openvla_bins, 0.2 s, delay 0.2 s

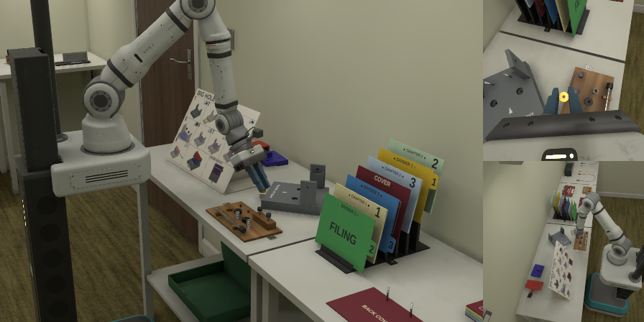R 67 76 1960, 47 88 -8, -62 27 -74, 18. Base. Camera 850, 0 -94 -34

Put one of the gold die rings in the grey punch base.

159 128 149 128 108 116 32 128 128 128
